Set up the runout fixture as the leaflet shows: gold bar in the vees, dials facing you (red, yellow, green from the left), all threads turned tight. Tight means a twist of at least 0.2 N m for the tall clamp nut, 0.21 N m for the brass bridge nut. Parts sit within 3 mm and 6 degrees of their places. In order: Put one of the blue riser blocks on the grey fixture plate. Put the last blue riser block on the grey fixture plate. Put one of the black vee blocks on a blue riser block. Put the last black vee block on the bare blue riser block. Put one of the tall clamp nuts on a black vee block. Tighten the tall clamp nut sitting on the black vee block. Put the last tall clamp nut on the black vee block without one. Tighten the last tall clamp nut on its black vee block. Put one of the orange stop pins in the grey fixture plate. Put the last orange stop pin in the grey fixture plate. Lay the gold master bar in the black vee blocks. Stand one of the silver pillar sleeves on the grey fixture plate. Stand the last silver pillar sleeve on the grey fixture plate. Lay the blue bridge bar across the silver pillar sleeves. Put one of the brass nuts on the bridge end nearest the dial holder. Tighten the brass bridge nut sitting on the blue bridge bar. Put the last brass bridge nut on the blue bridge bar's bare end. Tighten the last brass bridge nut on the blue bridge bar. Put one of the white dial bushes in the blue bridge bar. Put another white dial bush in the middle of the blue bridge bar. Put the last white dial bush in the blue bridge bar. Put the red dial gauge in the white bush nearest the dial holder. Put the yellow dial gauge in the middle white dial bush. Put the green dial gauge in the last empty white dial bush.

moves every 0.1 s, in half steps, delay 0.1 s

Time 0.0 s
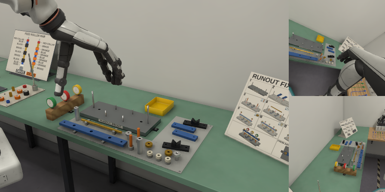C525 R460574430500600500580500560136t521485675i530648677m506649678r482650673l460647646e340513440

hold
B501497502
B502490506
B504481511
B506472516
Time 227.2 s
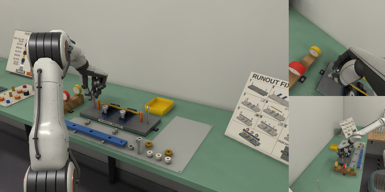C525 R436645561499600500549501587012t522549676i534582677m509583678r486561579l469560572e436551431

Rt500509498i499496499
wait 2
Rt500504499i500498499m500498499
Rt501500500i500500499m500499500
Rt500499500i500501500m500501500
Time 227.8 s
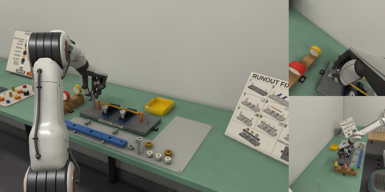C525 R436645561499600500549500587013t522549677i534582678m509584678r486561579l469560572e436551431

Rt500498500i500502500m500502500
Ri500502500
Rt500497500i500503500m500503500
Rt500496500i500505500m500505500r500497504l501497503
Rm500504500r500496505l500498504
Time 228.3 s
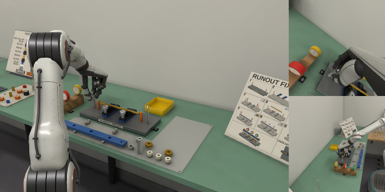C525 R436645561499600500549500587019t522546677i534585678m509586678r486561579l469560572e436551431

Rt499498500r500498509l501498508
Ri500502501r500499506l500499505
R501484497
R501460497r500500503l500500502
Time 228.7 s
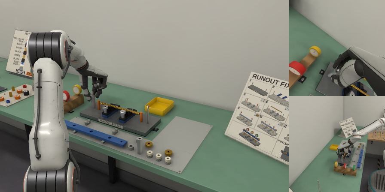C525 R436645561499600500549500587026t521543677i534590678m509590678r486558588l469556580e436551431

R508436488t500499500i500501500m500501500r500500503l501500502
R520426470500496500500r500500503l501500502
R534440447500492500500m500501500r500500503l501500502
R549468425500488500500l500500502
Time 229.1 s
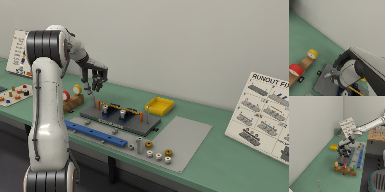C525 R438634559499600500548500588028t521542677i534591678m509591678r486557592l469556582e437548426

R558490412500486500500
R561496409500486500500l501499501
R560498407498486501500l501499501
R559498410498486501500
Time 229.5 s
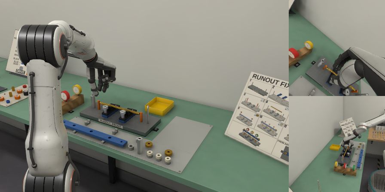C525 R450630541499600502539499592028t521542677i534591678m509591678r486557594l470556584e441541407

R559498410498486501500
R559498410497486499500
R561500409497486499500
R561498409497486499500
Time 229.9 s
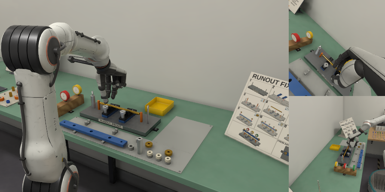C525 R463630522499600502529499596028t521542677i534591678m509591678r486557594l470555585e441539389

R560498411496486502500
R558500412496486502500
R559500410496484500500
R559500410497484499500
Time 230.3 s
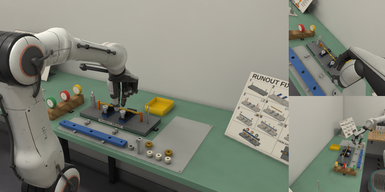C525 R476630502498600502518499598028t521542677i534591678m509591678r486557594l470555585e436540376

R560504411497486499500
R560514411496486500500
R555526420494486501500
R546536430496488502500
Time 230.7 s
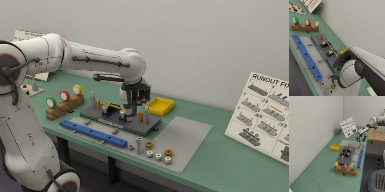C525 R489631483499600502506498600028t521542677i534591678m509591678r486557594l470555585e428541372

R534542451496492502500
R519544472
R510534487
R504514494
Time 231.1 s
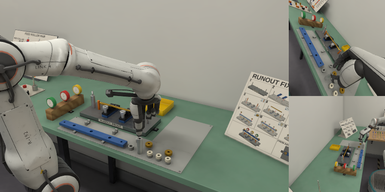C525 R497639472498600502500498600028t521542677i534591678m509591678r486557594l470555585e428540376

hold
hold
R500500500
R500508500
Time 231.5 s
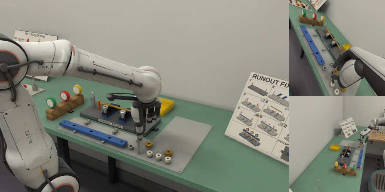C525 R497641471498600501500499600028t521542677i534591678m509591678r486557594l470555585e428540377

R501522502499498498500
R501528502
R500530500
R499524498
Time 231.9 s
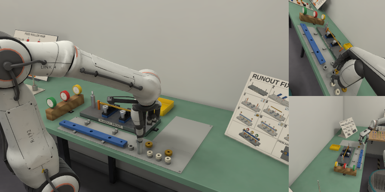C525 R497645472499600500499500600028t521542677i534591678m509591678r486557594l470555585e430540378

R499518498
R500510500
R500504500
hold
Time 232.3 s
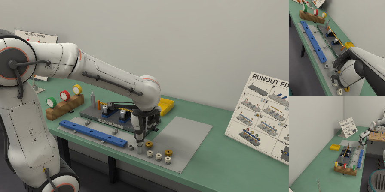C525 R497649472499600500499500600028t521542677i534591678m509591678r486557594l470555585e432540379

hold
Rt500506500i500494500m500495500
hold
Rt500506500i500493500m500495500
Rt500505500i500493500m500495500
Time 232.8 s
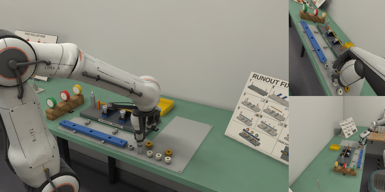C525 R497650472499600500499500600020t521546677i534587678m509588678r486557594l470555585e432540379

Rt500502500i500493500m500495500
Rt500500499i499499499m500495500
Rt501506498i499497498m500499499r500500499
Rt501512497i499495498m500498498r500500497l500501497
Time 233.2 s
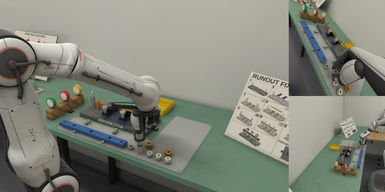C525 R497649472499600500499500600014t521547677i535582679m509583678r486557594l470555585e432540379

Rt501513497r500500496l501500496
Rt501510497m499496498r500500496l501501496
R502490499i498493498r500500496l501501496
R500472500r500500496l501501496
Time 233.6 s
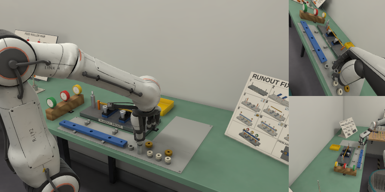C525 R497650472499600500499500600012t521550677i535583679m509584678r486557590l470556581e432540379

R502448504500502500500r499501496l500501497
R503426512500504500500t501510498r499501496l500501497
R505416526499506503500t501512497r500501496l500501497
R506414541498510501500t502513497i499493498m500495498r500501496l500501497
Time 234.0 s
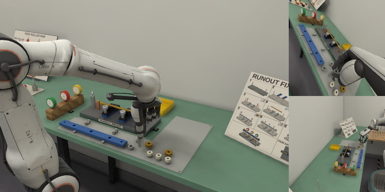C525 R497639473500600500501500600012t521549676i534582679m508583678r486558585l470558576e428540377

R511422556500514500500t502513496i499492497l500501497
R512434569500518500500r499502498
R515452581500520500500l500501499
R517470591502522499500
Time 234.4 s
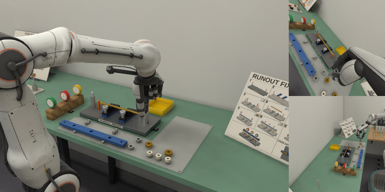C525 R499624482499600499509501600011t521550677i535582678m508583678r486559581l469559573e432540377

R518486592504524498500i498493498m500494498r500502499
R517494595504524498500
R514498590504522498500
R513500581504520498500
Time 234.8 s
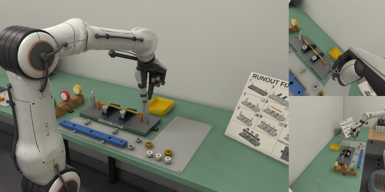C525 R503618505499600498529502596011t521550676i535582678m509583678r486561580l469560572e442539388

R512500564504516498500
R508504544504512498500
R504506524
R501502508504502498500
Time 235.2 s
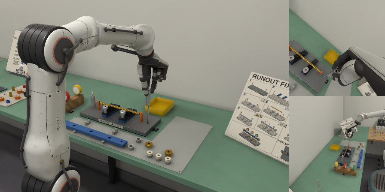C525 R505619519498600499540502592011t521550676i535582679m509583678r486561580l469560572e447540399

hold
R500498496
hold
hold
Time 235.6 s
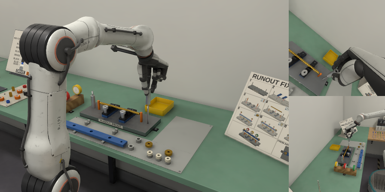C525 R506620522499600500542500591011t521550676i535582679m509583678r486561580l469560572e448540399

hold
R498502496504500498500
R498506494507500497500
R499508494506500498500
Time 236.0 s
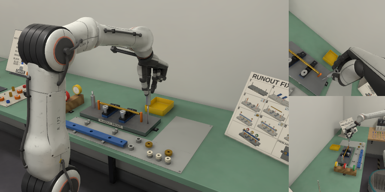C525 R506620521500600502542498591011t521550676i535582679m509583678r486561580l469560572e447540398

R500508496
R499508498
R499508498
R499506498
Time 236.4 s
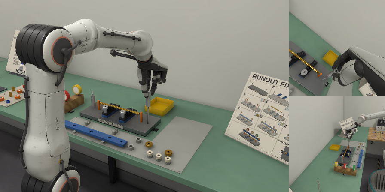C525 R506622521501600504542496591011t521550676i535582679m509583678r486561580l469560572e447540397

R499508498
R499508498
R501506497
R501502497
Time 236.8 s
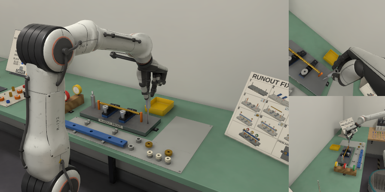C525 R505625521501600504542496591011t521550676i535582679m509583678r486561580l469560572e447540398

hold
hold
R499504498
R499512498
R499522498
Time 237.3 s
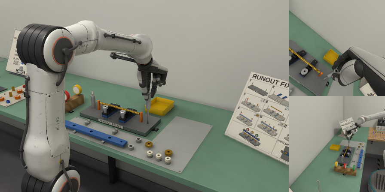C525 R506625521501600504542496591011t521550676i535582679m509583678r486561580l469560572e447540398

R499532498t502512497i498491497m500494497
R499542498
R501546497
R501548497
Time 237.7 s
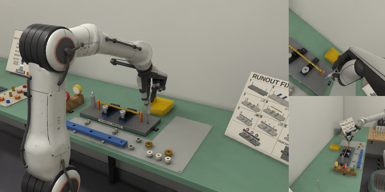C525 R505632521501600504542496591011t521549677i535581678m509583678r486561580l469560572e448540399

R499546498
R499538498
R501528497
R501516497
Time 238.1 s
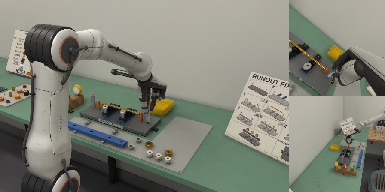C525 R505643521500600503542497591011t521549677i535581678m509583678r486561580l469560572e449541402

R499506498
hold
R501498497
hold
hold
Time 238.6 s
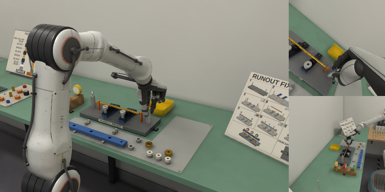C525 R506645521501600504542496591011t521549677i535581678m509583678r486561580l469560572e450541403

Rt501507498i499496499m500497499
Rt500499500i500499500m500499500
Ri500501500m500501500
Rt500499500i500501500m500502500
R499500498t500498500i500502500m500502500
Rt500497500i500503500m500503500
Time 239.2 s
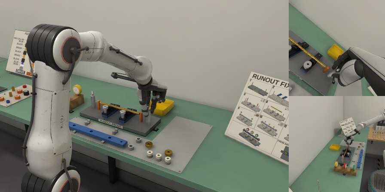C525 R506645521501600504542496591015t521548677i535583679m509585678r486561580l469560572e450541403

Rt500494500i500509499m500506500r500497504l501497503
Rt500496500i499507499r500496505l500498503
Ri499504500m500502500r500497509l501498508
Rt501500500i499500500r500499507l501499505
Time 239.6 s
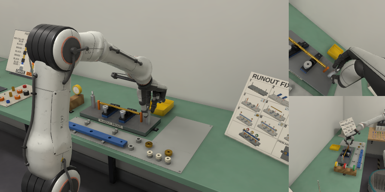C525 R506645521501600504542496591027t521542677i535591678m509590678r486558583l469557575e450541403

R499484498r500500506
R499460498r500500503l500500502
R490438496t500495500i500505500m500505500r500500503l500500502
R472428490500502500500t500491500i500509500m500509500l500500502
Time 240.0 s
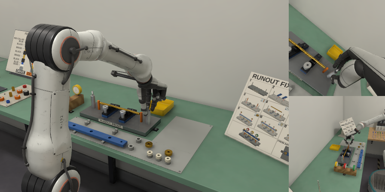C525 R506642521501600504542496591027t521542677i534591678m509590678r486557591l469556580e449541402

R445440484m500508500r500500502l501500502
R419468478498502501500l501500502
R404490473496504502500
R399498471496504502500l500499501
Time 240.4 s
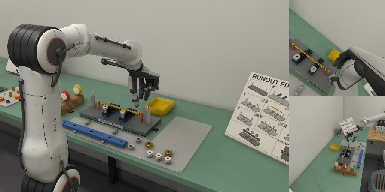C525 R497630519501600504543496590044t521534677i534599678m509599678r486557594l470556583e443539392

R397500472496504502500l500499501
R399504471497504503500
R401512472497502503500
R402522474495502504500
